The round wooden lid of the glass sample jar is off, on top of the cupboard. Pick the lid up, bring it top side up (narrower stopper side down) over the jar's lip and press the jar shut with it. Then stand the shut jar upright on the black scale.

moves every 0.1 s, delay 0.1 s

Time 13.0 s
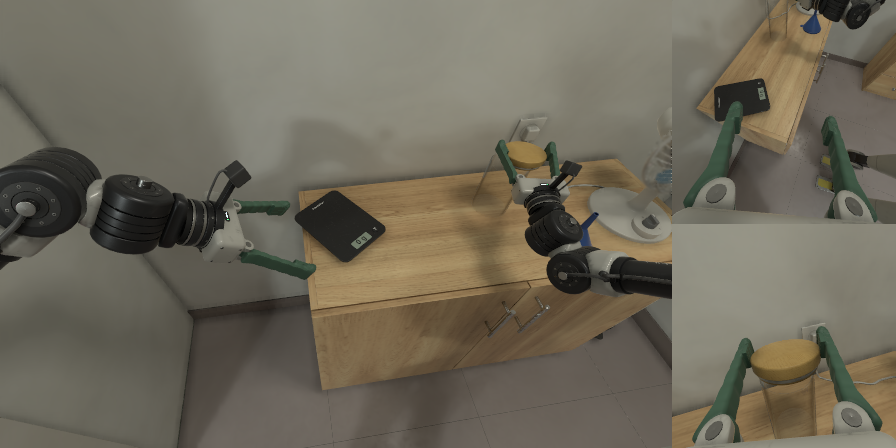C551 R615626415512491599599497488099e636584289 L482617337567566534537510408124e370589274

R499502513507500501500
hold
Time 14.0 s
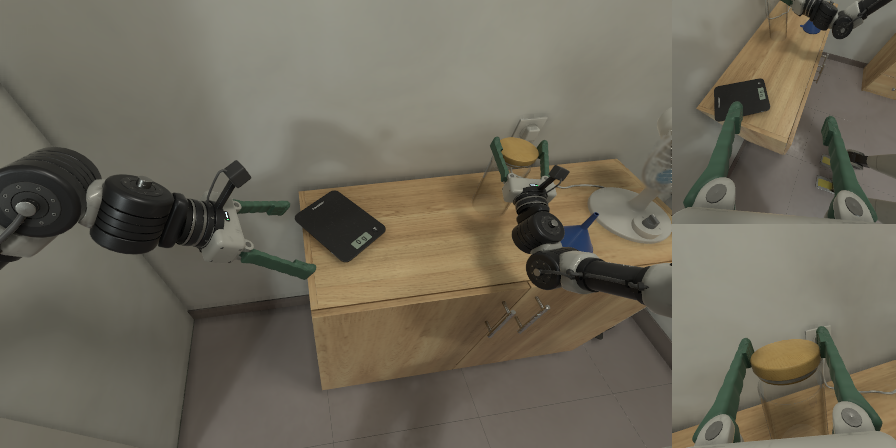C551 R614629421512483598599500488099e625593293 L482617337567565534537510408124e370589275

R500506500
R500506500
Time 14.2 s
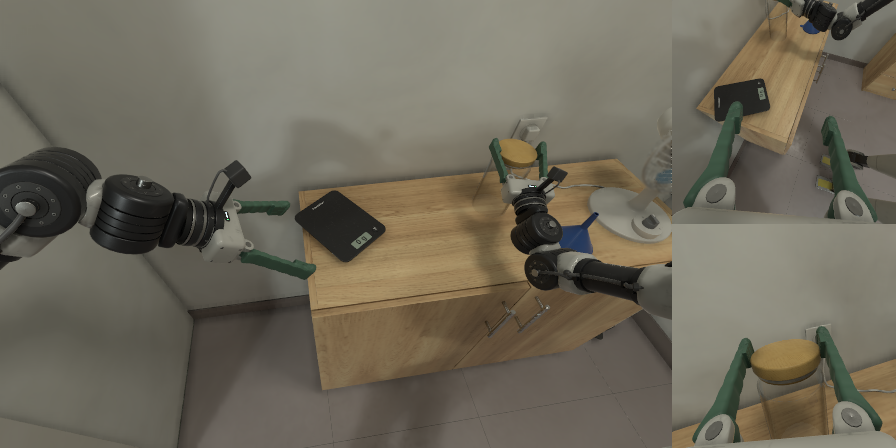C551 R614630421512483598599500488099e624594293 L482617337567565534537510408124e370589275

R500505500
R500505500
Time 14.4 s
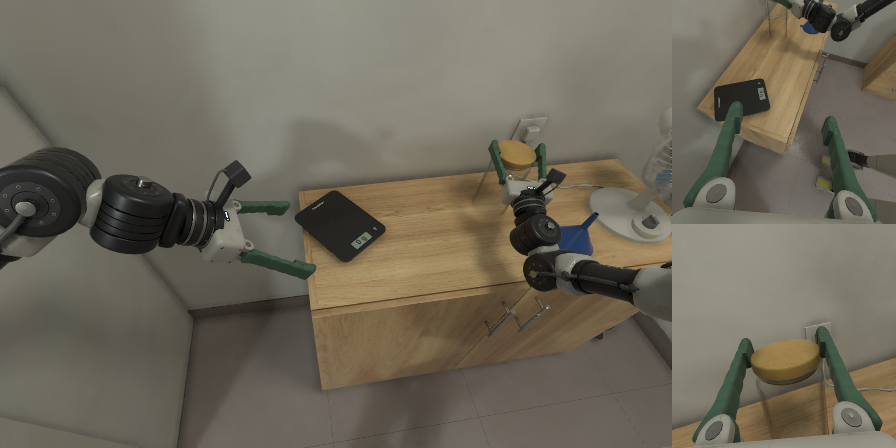C551 R615632421512483598599500488099e623595293 L482617337567565534537510408124e370589275

R500505500
R500505500
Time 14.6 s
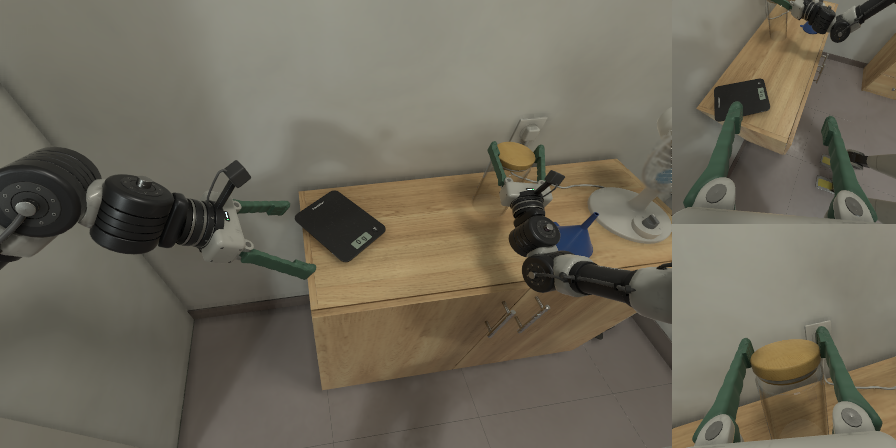C551 R614633421512483598599500488099e622596293 L482617337567565534537510408124e370589275

R500505500
R500506500
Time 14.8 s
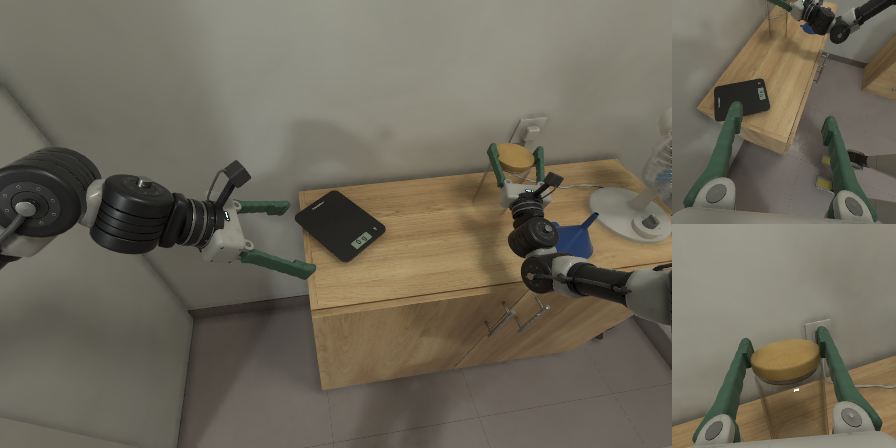C551 R614634421512483598599500488099e621597293 L482617337567565534537510408124e370589275

R500506500
R500508500
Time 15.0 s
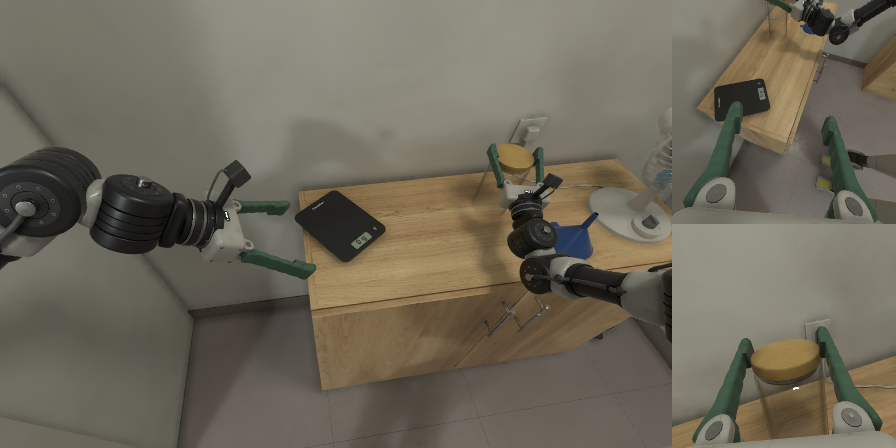C551 R615634421512482598599500488099e620598294 L482617337567565534537510408124e370589275

R500510500
R500511500
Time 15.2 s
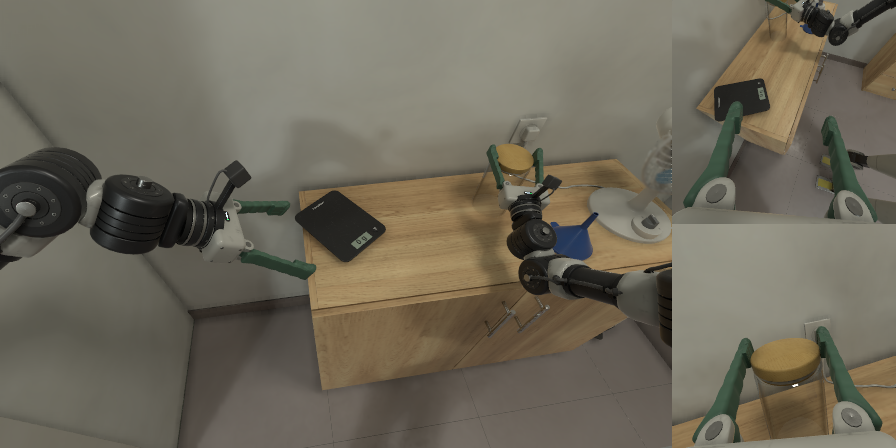C551 R615635421512482598599501488100e619599294 L482617337567565534537510408124e370589275

R500511500
R499513501
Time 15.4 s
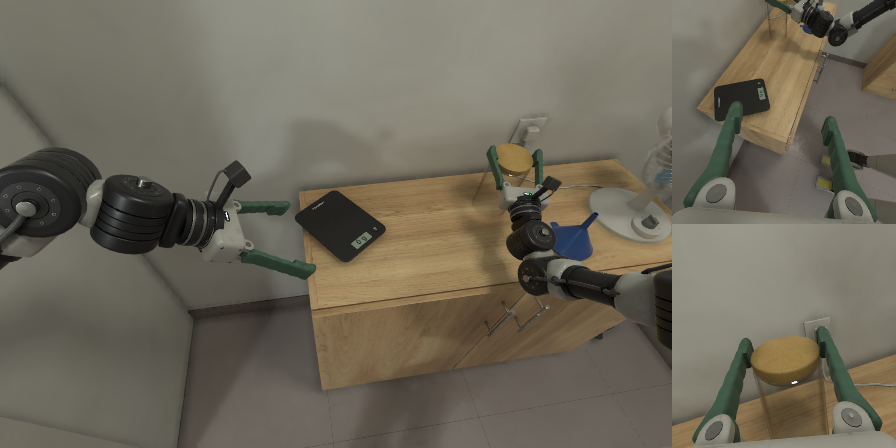C551 R615635421512482598599501488099e618600294 L482617337567565534537510408124e370589275

R499515502
R499518502
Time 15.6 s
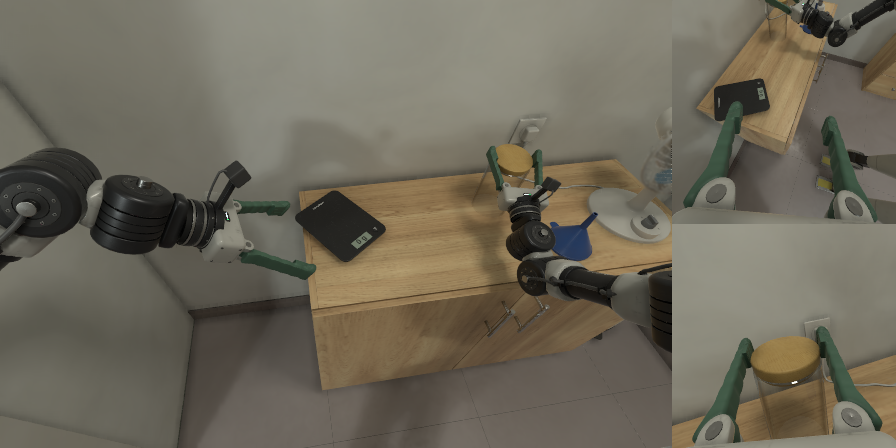C551 R615636421512481597599501488099e617600295 L482617338567565535537510408124e371589276

R501503503499500500500
R500503502
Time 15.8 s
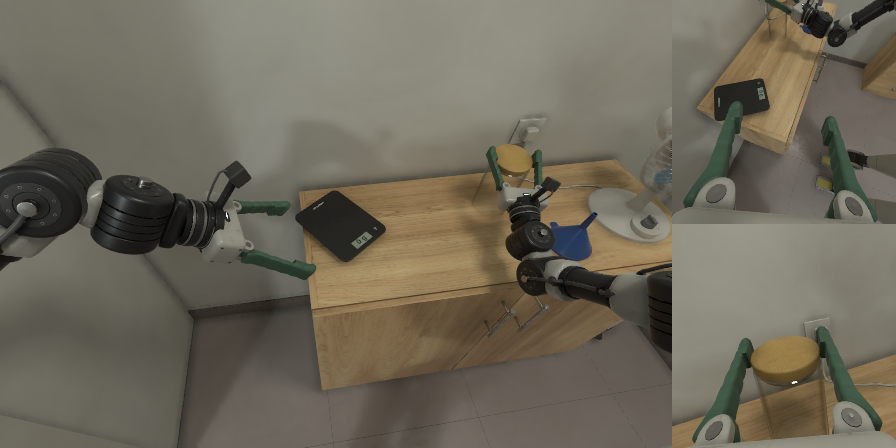C551 R615636421513481597599501487099e617600295 L482617338567565535537510408124e371589276

hold
hold
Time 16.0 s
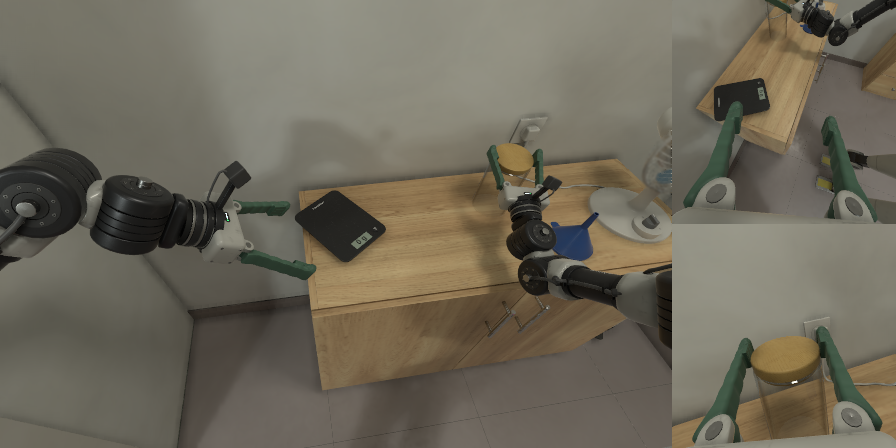C551 R615635420513482598599501487099e618599293 L482617337567565534537510408124e370589274

hold
hold
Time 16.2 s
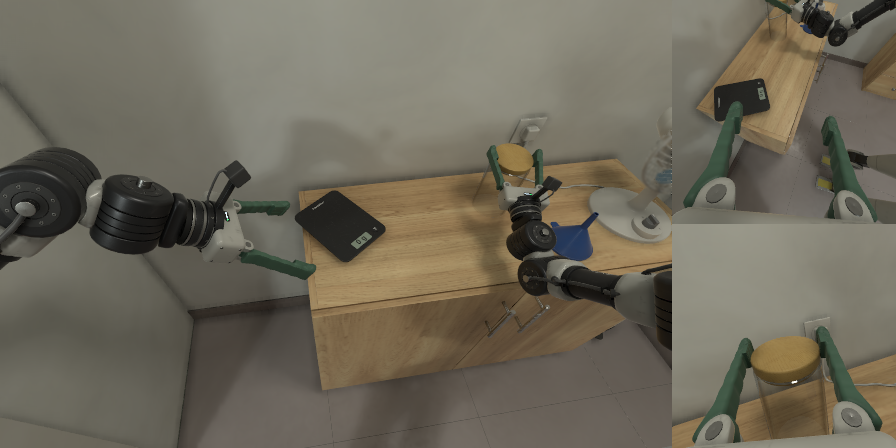C551 R615635421512481597599501488099e618600294 L482617337567565534537510408124e370589275

R500500501496500500500
R500496501494500500500
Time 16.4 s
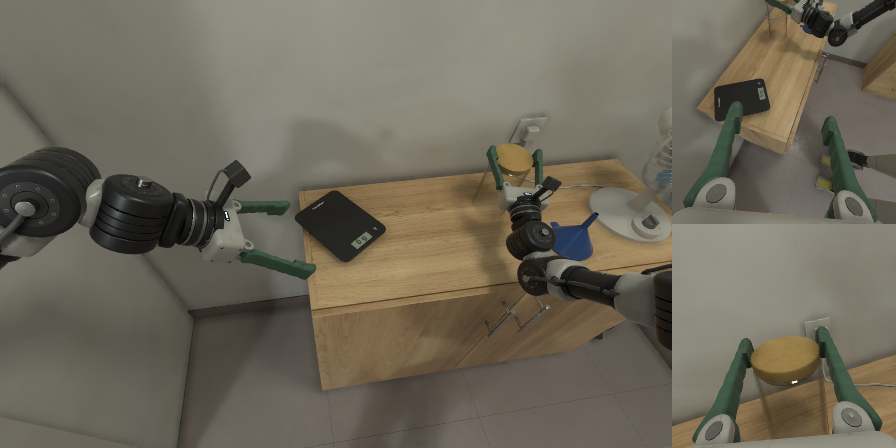C551 R615635421513482598599501487099e618600293 L482617337567565534537510408124e370589275

R501491499493500500500
R500488496493500500500
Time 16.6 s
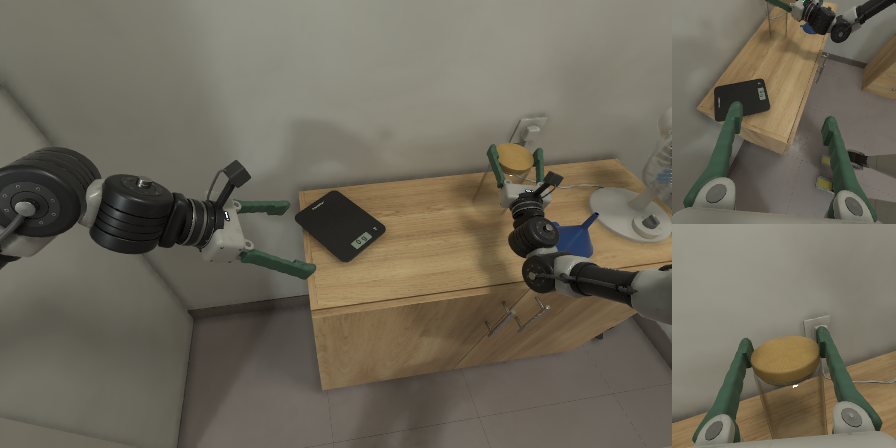C551 R614634420513488598599500487099e622596292 L482617337567565534537510408124e370589274

R500491496494500500500
hold
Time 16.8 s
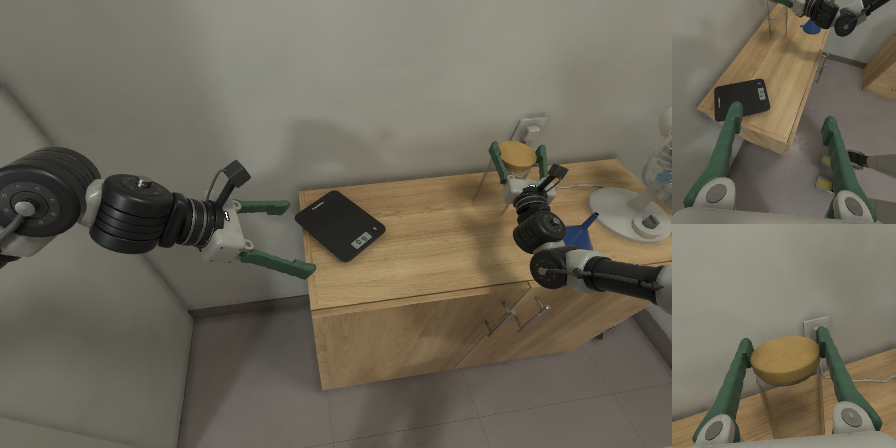C551 R615632420513493599599500487099e628591292 L482617337567565534537510408124e370589275

R500499500 L500501500
hold
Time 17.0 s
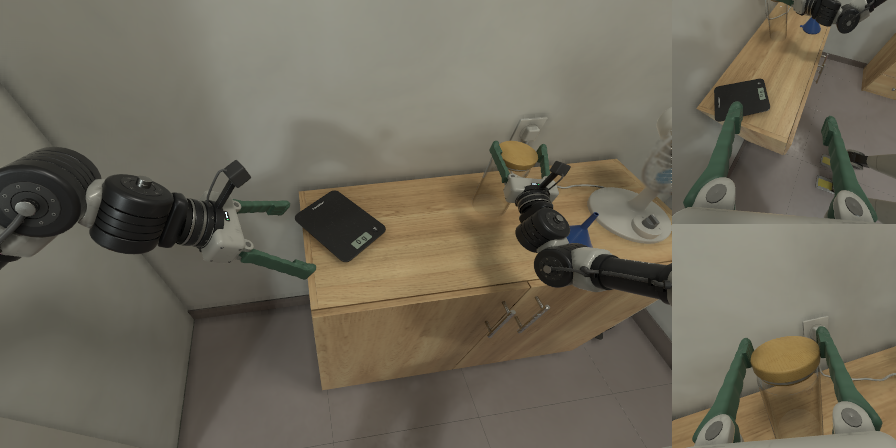C551 R615631419513494599599500487099e631589291 L482617337567565534537510408124e370589275

hold
hold
hold
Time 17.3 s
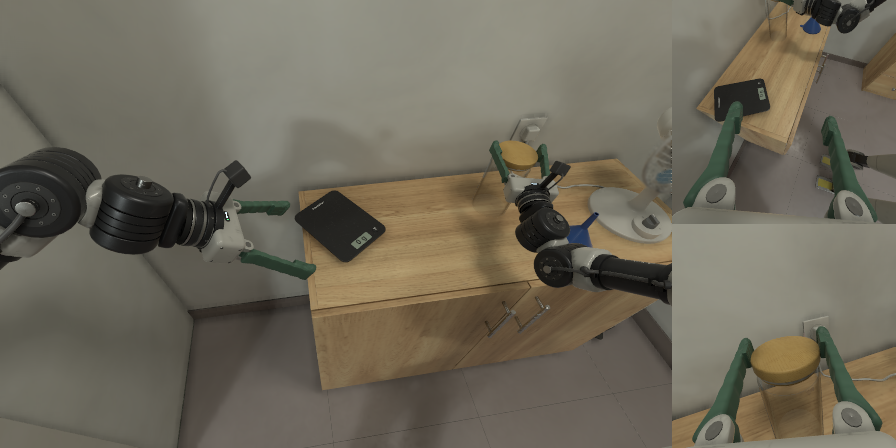C551 R615631419513494599599500487099e631589291 L482617337567565534537510408124e370589274

R500501501
R500503501500499501500
R500505501
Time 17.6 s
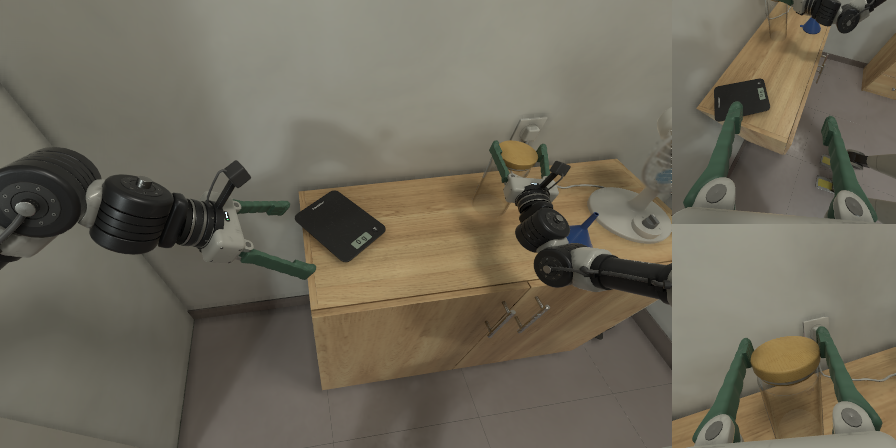C551 R615631419513494599599500487099e630590291 L482617337567565534537510408124e370589275

R500506500
R500506500
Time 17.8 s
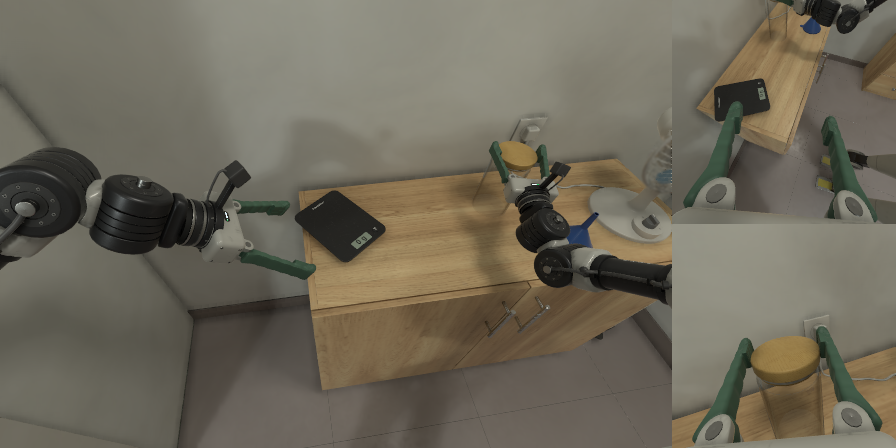C551 R615632420512494599599500488099e630590291 L482617337567565534537510408124e370589274

R500506500
R500506499
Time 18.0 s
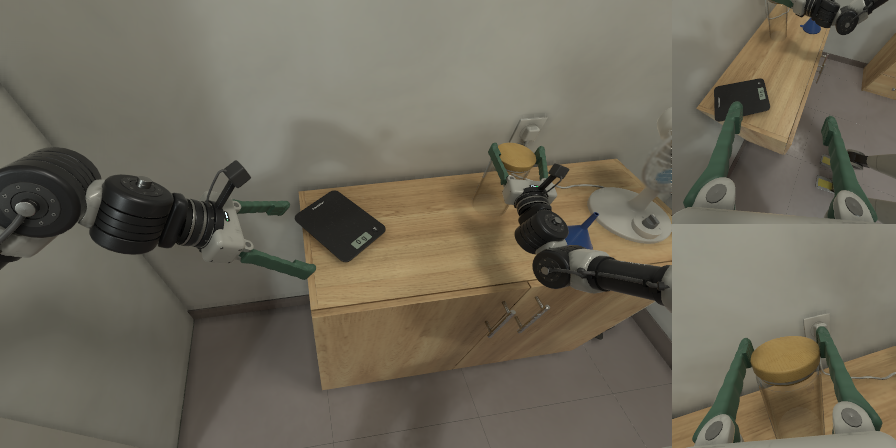C551 R615634420512494599599500488099e629591291 L482617337567565534537510408124e370589275

R500506499
R500505500
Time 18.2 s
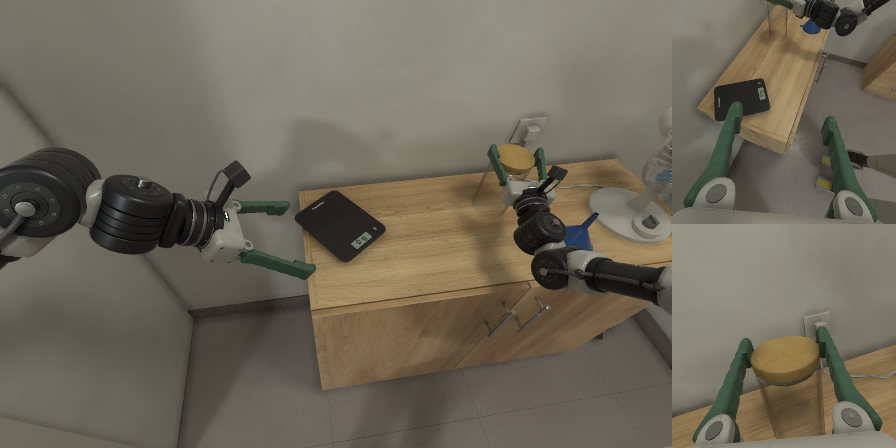C551 R615635420512494599599500488099e628592291 L482617337567565534537510408124e370589274

R500505500
R500506500
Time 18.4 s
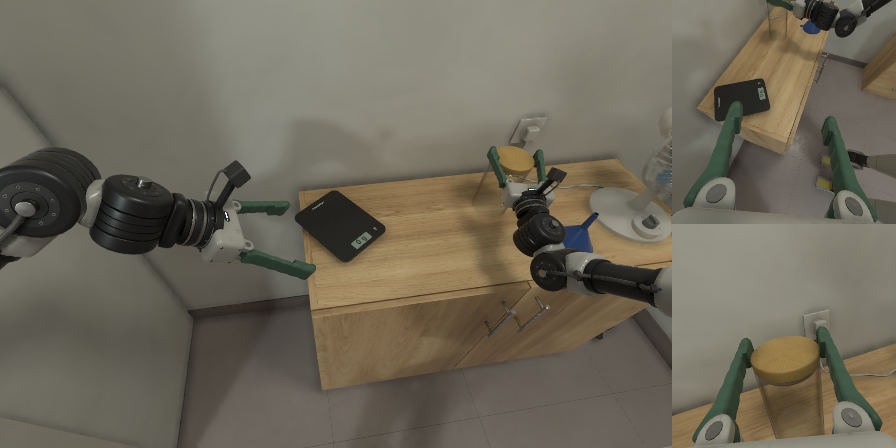C551 R615636420512494599599500488099e628592291 L482617337567565534537510408124e370589275

R500506500
R500507500499501500500
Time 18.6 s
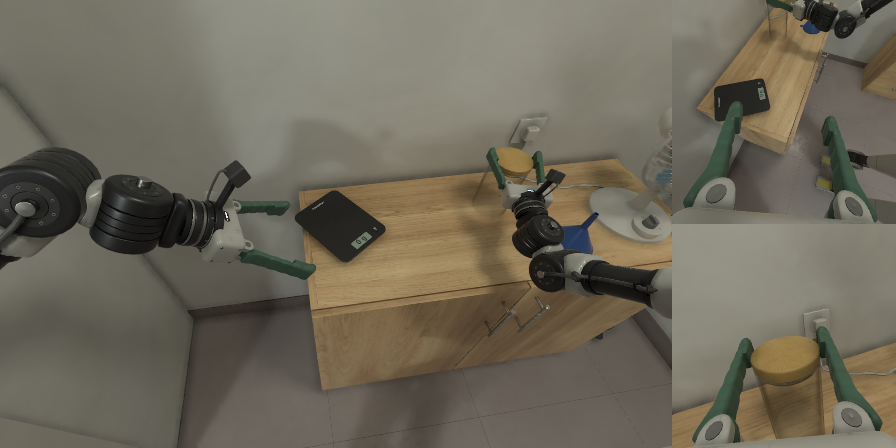C551 R615637420512494599599500488099e627593291 L482617337567565534537510408124e370589275

R500508500
R500511500499500500500
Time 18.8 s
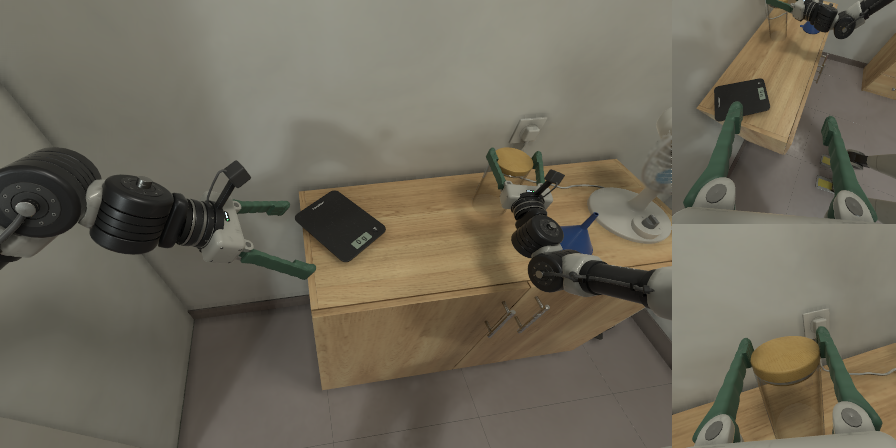C551 R615637420513494599599500487099e626594292 L482617337567565534537510408124e370589275

R500512500
R500515500
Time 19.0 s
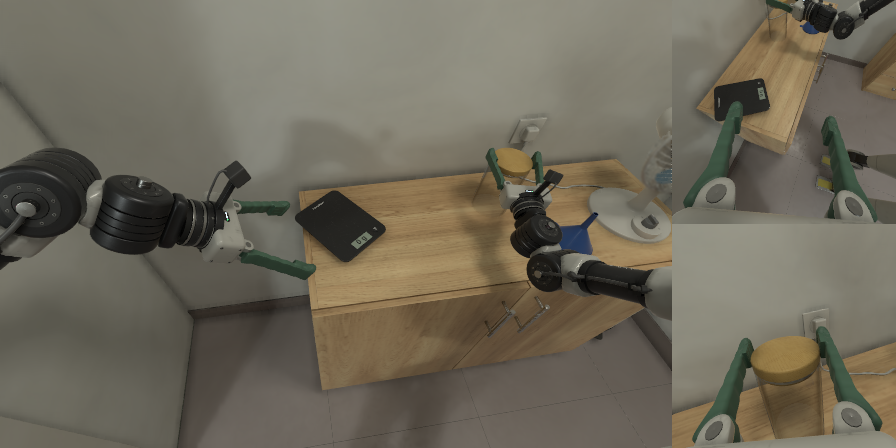C551 R615637420513494599599500487099e626594292 L482617337567565534537510408124e370589275

R500517500
R501502501499500500500
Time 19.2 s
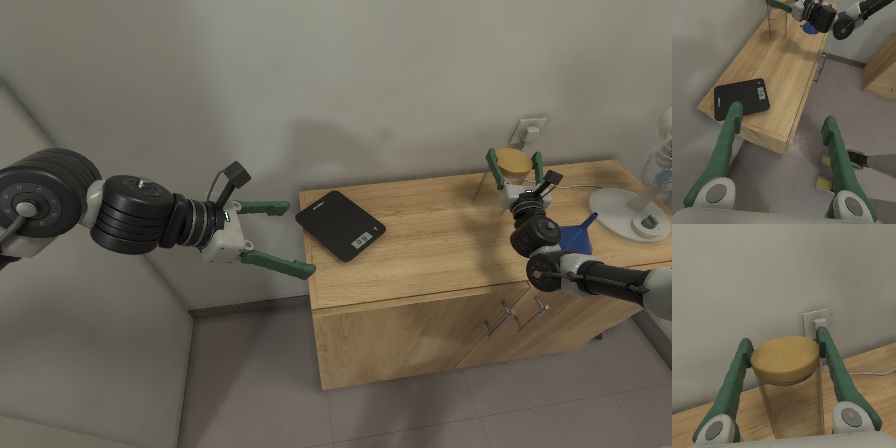C551 R615637421513493599599500487099e626595293 L482617337567565534537510408124e371589275

hold
R501502501
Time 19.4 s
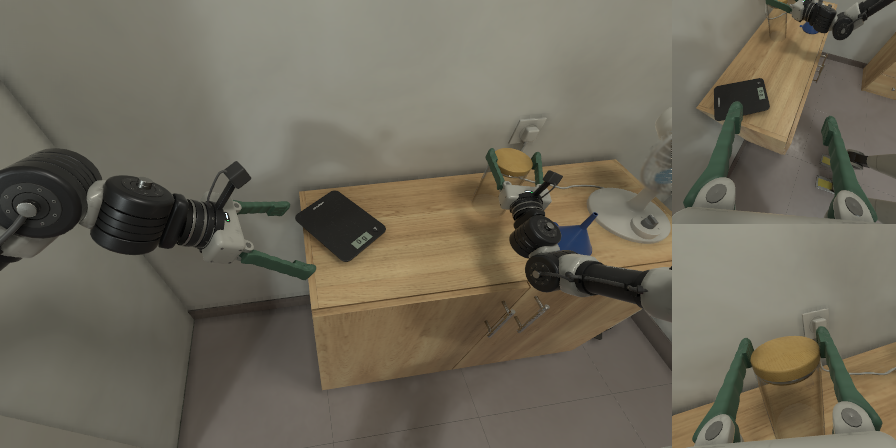C551 R615637420513493599599500487099e626594292 L482617337567565534537510408124e371590275

hold
hold
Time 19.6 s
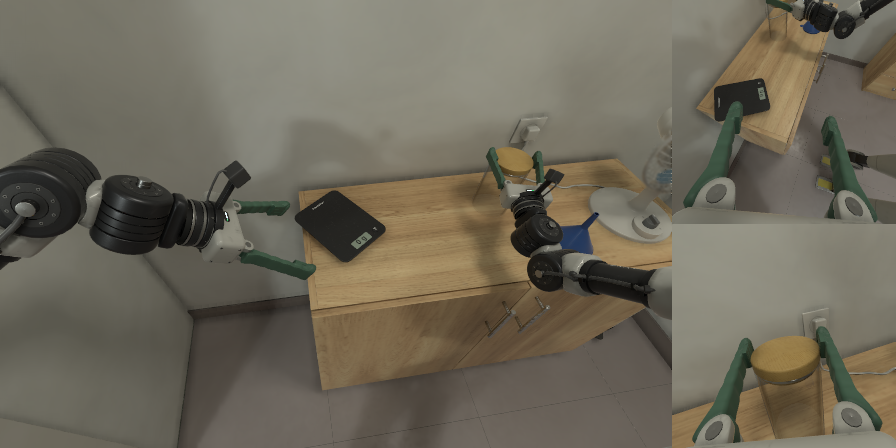C551 R615637420513494599599500487099e626594291 L481617337567565534537510408124e370589274

hold
R500502500499500500516
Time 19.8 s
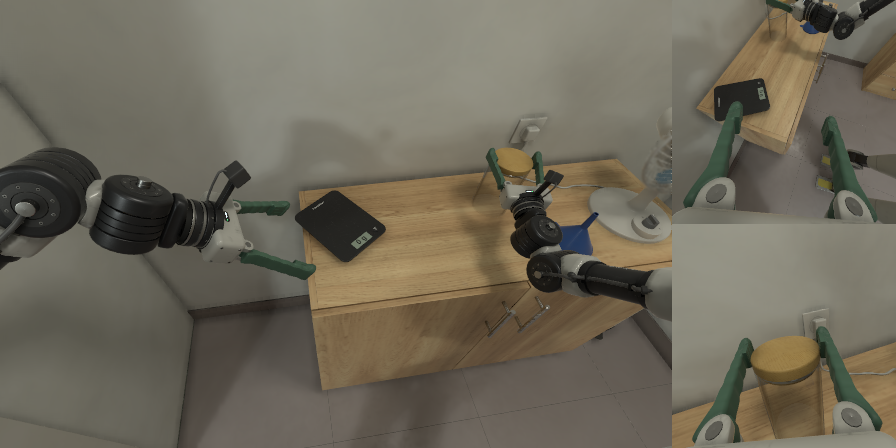C551 R615637420513493599599500487099e626594292 L482617337567565534537510408124e370589275

hold
hold
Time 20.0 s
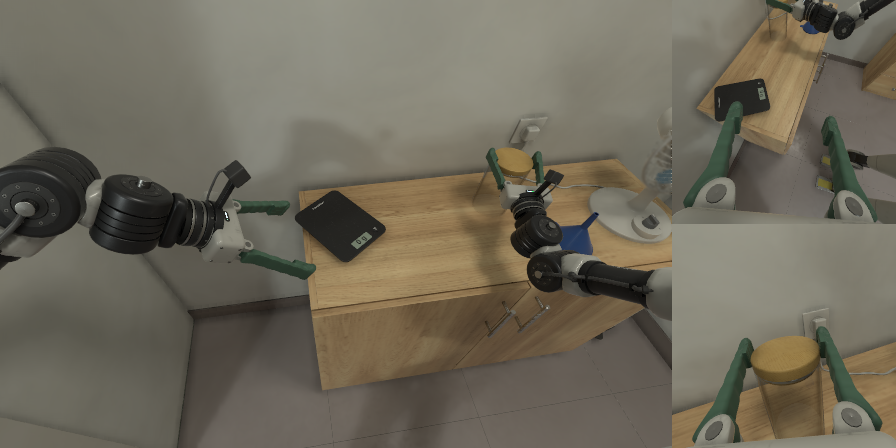C551 R615637420513494599599500487099e626594291 L482617337567565534537510408124e370589275

R500500500
R500500500500500500509
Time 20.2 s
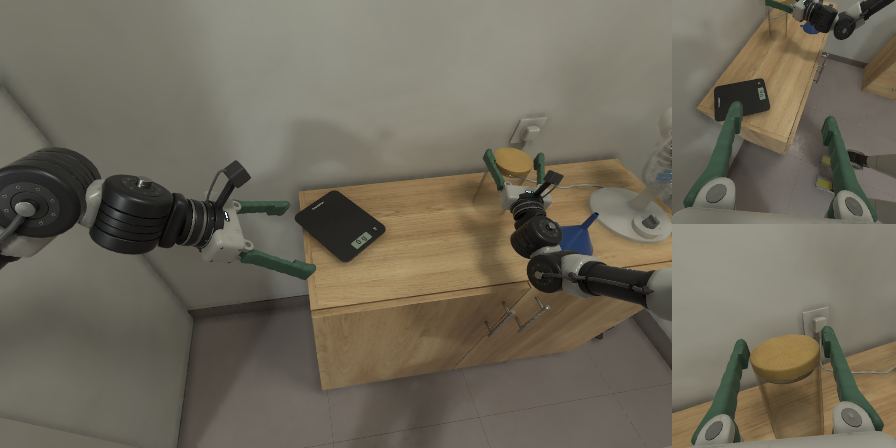C551 R615638420513494599599500487115e626594291 L481617337567565534537510408124e370589274

hold
hold
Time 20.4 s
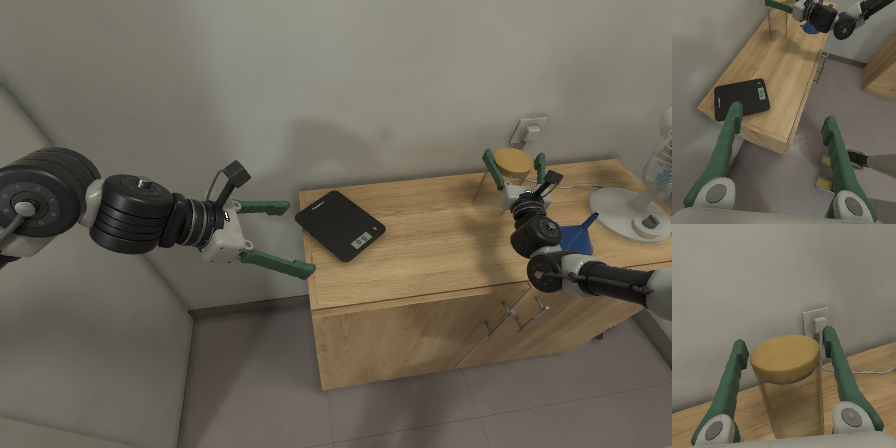C551 R615638420513494599599500487123e626594291 L482617337567565534537510408124e370589275

L500501500
R500504500499500500500
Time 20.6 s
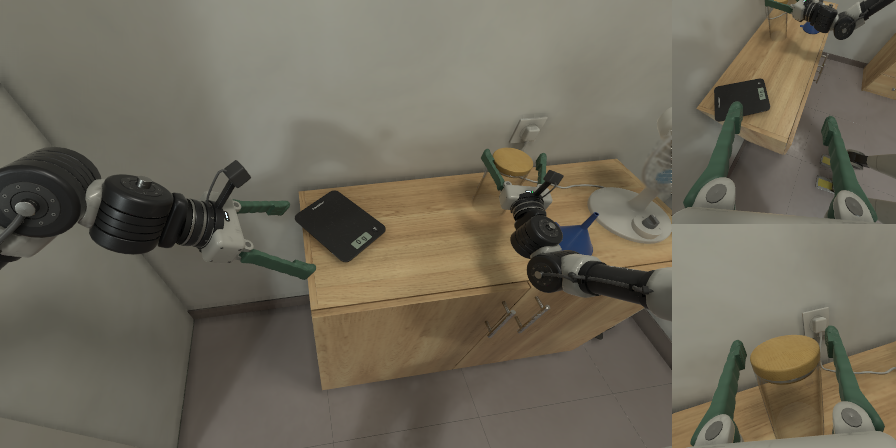C551 R615638420513494599599500487124e626594291 L482617337567565534537510408124e370589275

R500513500496500501500
R500523501494500501500
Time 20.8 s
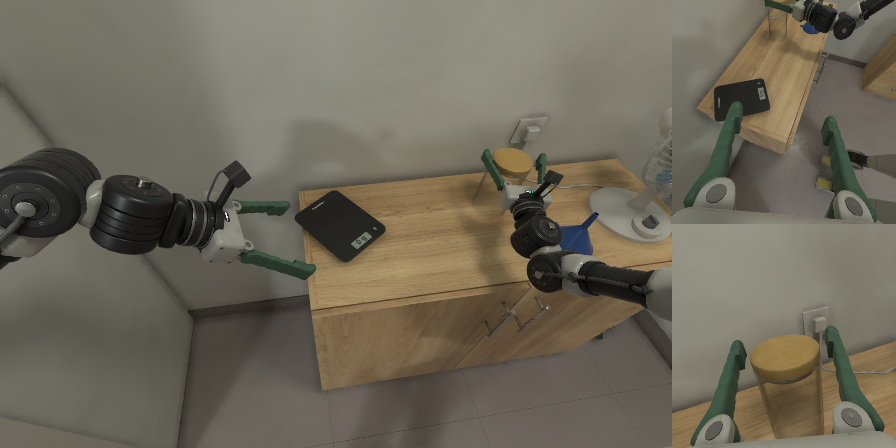C551 R615638420513494599599500487124e626594291 L482617337567565534537510408124e370589274

R500530501492500501500
R500532501491500501500
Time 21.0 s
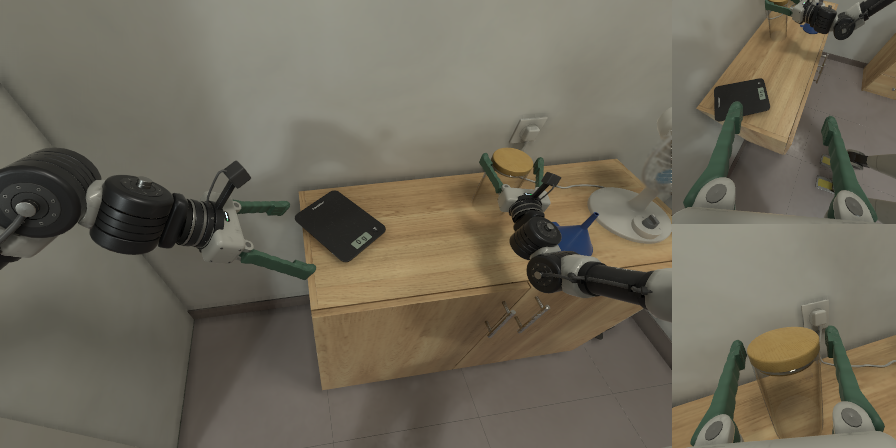C551 R615643420513499599599500487124e625595291 L482617337567565534537510408124e370589275

R501527501492500501500
R500519501495500501500
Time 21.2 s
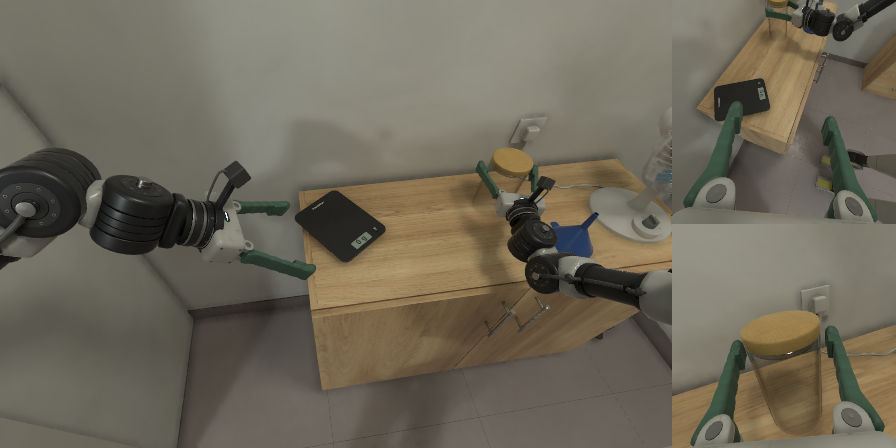C551 R615650420513505599599500487124e624596291 L481617337567565534537510408124e370589274

R499509500497500500500
R499503500
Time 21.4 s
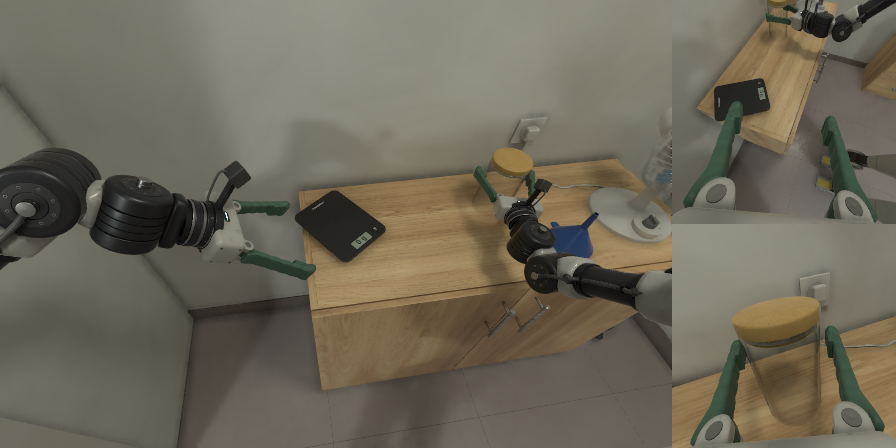C551 R615654420513509599599500487124e623597291 L481617337567565534537510408124e370589274

hold
R500500500500500500460
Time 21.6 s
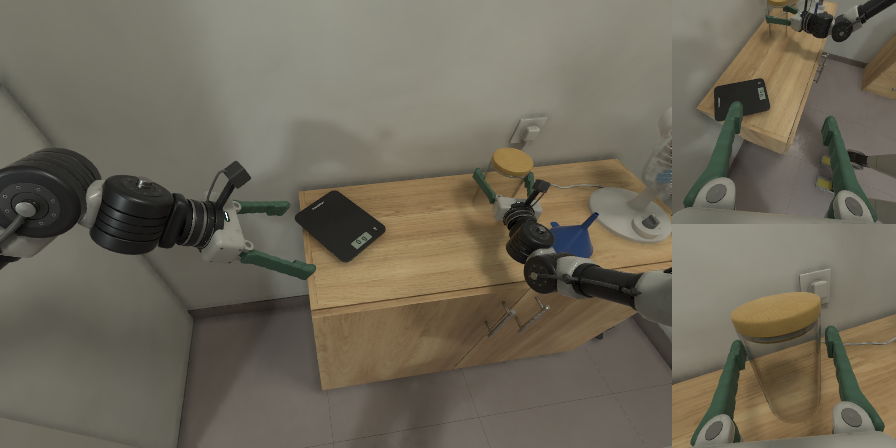C551 R615655420513510599599500487124e623596291 L482617337567565534537510408124e370589274

R500500500500500500460
R500500500500500500460
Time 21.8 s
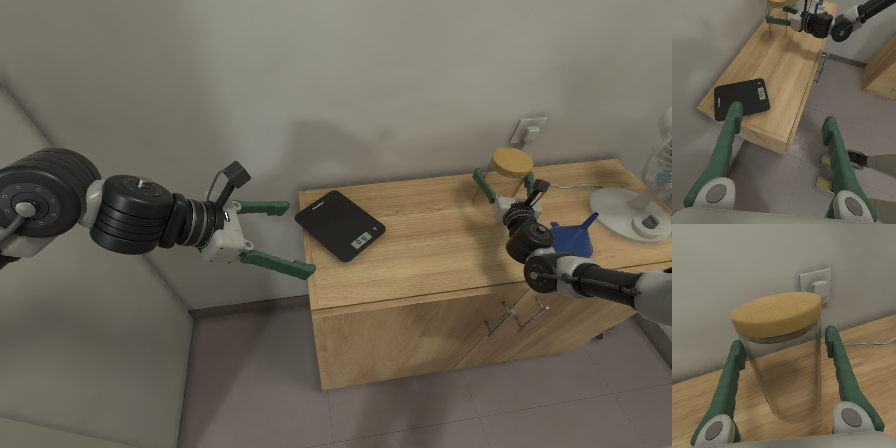C551 R615655420513510599599500487124e623596292 L482617337567565534537510408124e370589274

R500500500500500500460
R500500500500500500490
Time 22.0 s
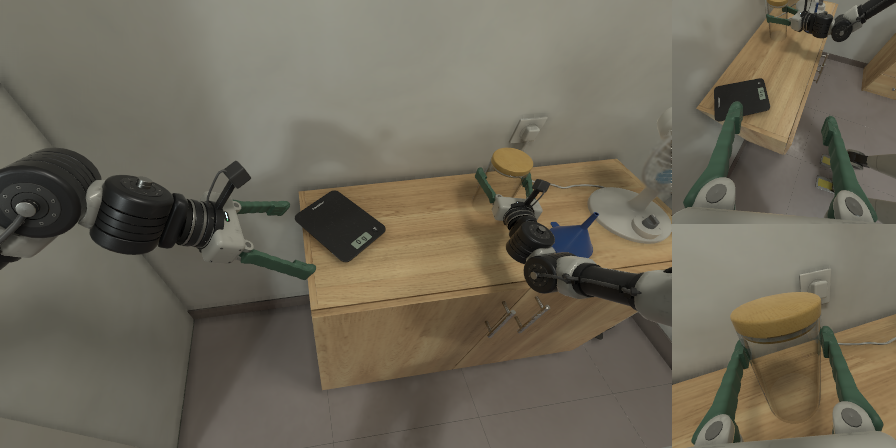C551 R615655420513510599599500487104e623596292 L482617337567565534537510408124e370589274

R500500500500500500490
R500500500500500500490
